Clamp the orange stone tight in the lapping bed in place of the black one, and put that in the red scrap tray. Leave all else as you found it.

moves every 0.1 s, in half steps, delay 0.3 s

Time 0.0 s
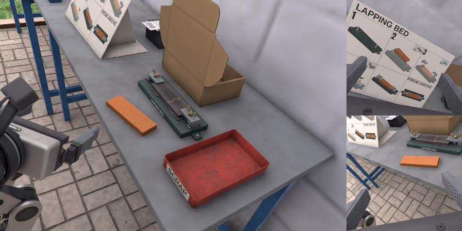C540 R467580330520541589596511474110e397598278 L404544501585537537549469419110e301568489

hold
R500494500 L500494500
R500480500e500482500 L500480500e500480500
R500464500e500464500 L500464500e500466500
R500456500e500456500 L500456500e500456500
R500458500e500458500 L500456500e500454500
R500464500e498460502 L500462500e500464500
R500476500e496472502 L500478500e502480498
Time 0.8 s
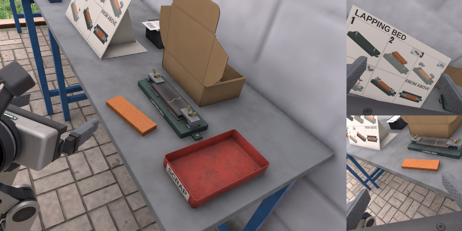C540 R467574330520541589596511474110e397594278 L404539501585537537549469419110e300564490

R500492500
hold
hold
L500498500
hold
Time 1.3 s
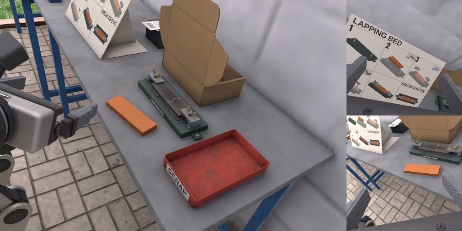C540 R467568330519541589596511474110e397586278 L404532501585537537549468419110e301556489

R510506508498502504460
R534520526494510510460
R558532542488516516460
R574542554486520520474
R584548560484524524500
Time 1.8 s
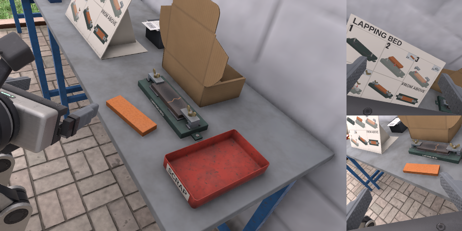C540 R469569332520542588595513472089e398586278 L404532501585537537549468419110e301556489

R586548562482524524500
R586548562482524524500
R584550562484524524500
R580548558486522518500e600418504
R572544548488516512500
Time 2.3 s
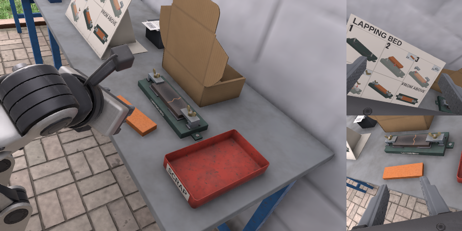C540 R490581348525560576584526452048e415577273 L404532501585537537549469419110e301556489

R566540542490510508500
R556532532488514510500
R546522518482520512500e576342546
R538516512480522514500e566356568
R534518518482522516500
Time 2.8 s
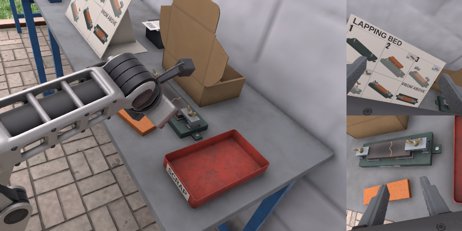C540 R510594362526572564571531437048e442553276 L404532501585537537549469419110e301556489

R534514516474530522500
R528508512464542534500
R524502512458550538500
R522500512456552538500
R518498510462544534500
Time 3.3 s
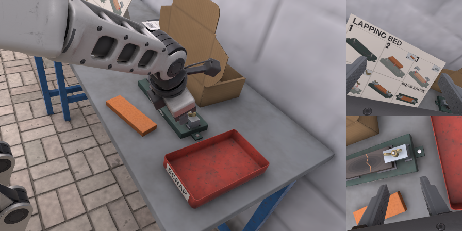C540 R520599366523589540547525415048e460519295 L404532501585537537549469419110e300556489

R512498510472534528500
R506500506482522516500
R502500502
hold
hold
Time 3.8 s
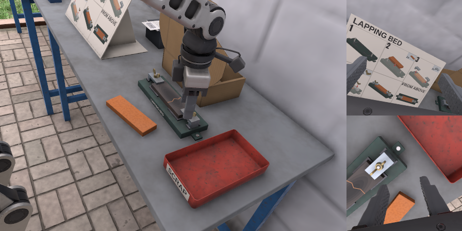C540 R525599369501600502504502400048e470512329 L404532501585537537549469419110e300556489

R502500500500500500500
hold
R500500500
R502496494
R506488484500502498500
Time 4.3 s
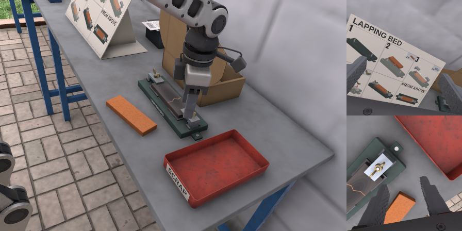C540 R525599369500600500502500400048e471513333 L404532501585537537549468419110e300556489

R510478472500504496500e496492474
R514468458500506496500e494490462
R516460446498506494500e490486456
R516456434498508494500e484486448
R514452424500510494500e480488440
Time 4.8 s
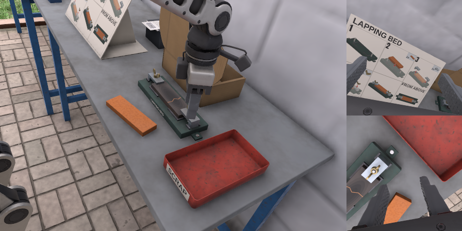C540 R527595364502600500500500400048e470512330 L404532501585537537549468419110e301556489

R512450416500512494500e476490434
R506454410500512494500e472494428
R500460408502512494500e468502422
R494466410504512494500e464512420
R488476414504512496500e464526422
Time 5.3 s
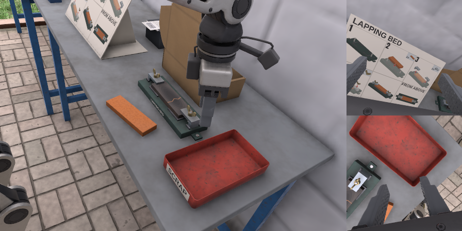C540 R531582344508600499490500400048e465509314 L404532501585537537549468419110e301556489

R484486420504512496500e464538426
R480498432506510498500e464546432
R478508448508508498500e470558440
R482514462510506498500e474568450
R484520480510504498500e482574464
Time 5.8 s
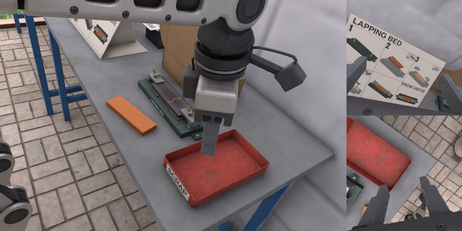C540 R528575320513599503479505402048e455514292 L404532501585537537549469419110e301556489

R486524498510502498500e488578476
R490524512510500498500e494574486
R494520526510498496500e500574500 Le498498500
R498516538510496496500e506574510
R504508550510494494500e512568520
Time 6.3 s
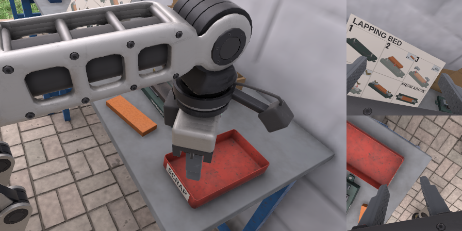C540 R523580314516598512476516404048e449534279 L404532501585537537549468419110e301556489

R504504554510494494500e514562526
R504498556508494494500e516554530
R506492554506494492500e518544532
R506490550506494492500e518536532
R506488546506496494500e516526530
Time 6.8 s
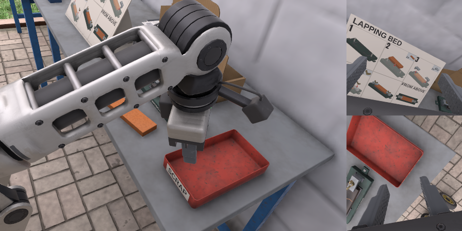C540 R523583326520595522481526405048e451553283 L404532501585537537549468419110e300556489

R504488538504496494500e514522528
R504488530504496496500e510516522
R502492520504498496500e508510514
R500496510
hold
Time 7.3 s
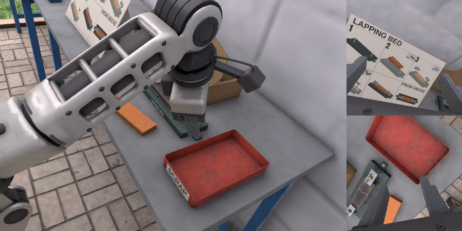C540 R525580339525593528487531406048e456562291 L404532501585537537549468419110e300556489

hold
R502518524492496506500
R502538548484492512500
R504550568478488516500
R504556574476486518500e542500580
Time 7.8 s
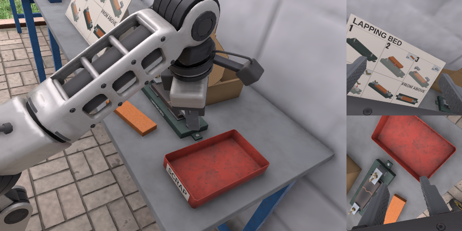C540 R525579341525592528488532406048e457564293 L404532501585537537549469419110e300556489

R504556576476486518500
R502552572476486518500
R502544562480488514500
R502534548484492510500
R500518526
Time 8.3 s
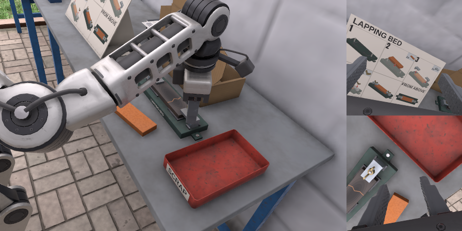C540 R526594361507599510497510401048e467564313 L404532501585537537549469419110e300556489

R500504508498498500500
hold
R500500498500500500500
hold
R500504500
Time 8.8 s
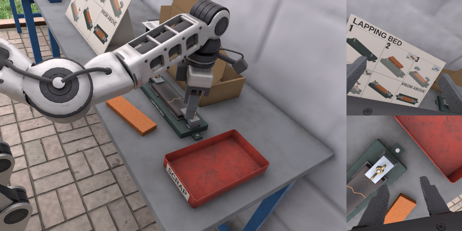C540 R526600369500600500502500400048e470564328 L404532501585537537549469419110e300556489

R500526500
R500548498
R500550498
R502538500
R512524498500502500500
R526512496500506500500
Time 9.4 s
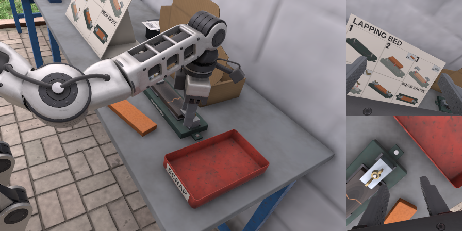C540 R526607369500600500502500400048e470566327 L404532501585537537549468419110e300556489

R538504500500508500500
R544500510500510500500
R536498528500512498500
R514498546500510498500
R486498544500510498500
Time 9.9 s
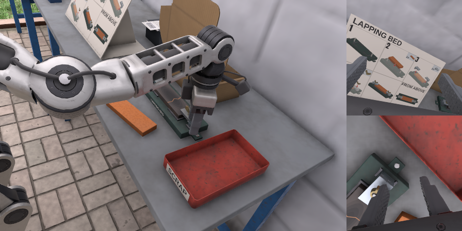C540 R532611369499600500497500400048e470565332 L403532501585537537549468419110e300556489

R460498534502512498500
R446500512502512500500
R444500494500510502500
R464500470500510502500
R490500452500512500500
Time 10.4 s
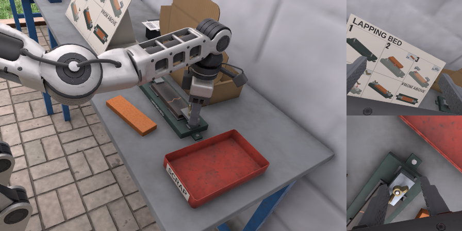C540 R530611378500600500486500401048e471564339 L404532501585537537549469419110e300556489

R516500454500512502500
R538500470500512502500
R550500494498512500500
R548500512498512500500
R524498534500510500500
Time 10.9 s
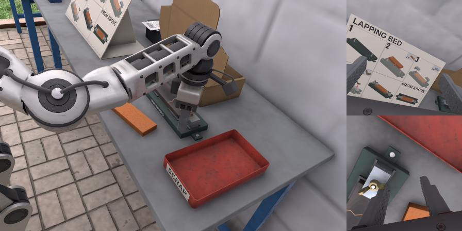C540 R526611370499600501476500403048e469568327 L403532501585537537549468419110e300556489

R498498550500510498500
R474498546500510498500e490522512
R456498530500510498500
R446500506502512500500
R450498480500512500500e486526442
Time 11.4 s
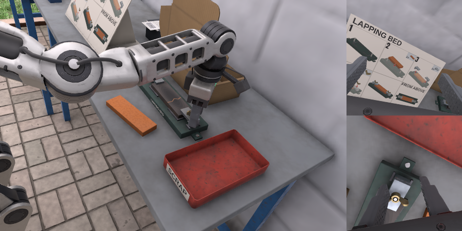C540 R532611376499600499466499406048e471563339 L404532501585537537549469419110e300556489

R476500460500510502500e494504444
R504500454500510502500
R528502458500512502500
R542500474500512500500
R548500502498512500500
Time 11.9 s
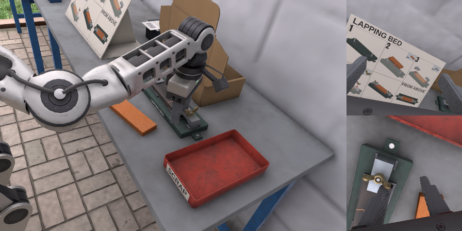C540 R523610373500600500456500410049e468570329 L404532501585537537549468419110e300556489

R540500528498512500500
R512498544500512498500
R484498548500510498500
R462500540500510498500
R450500528502510500500
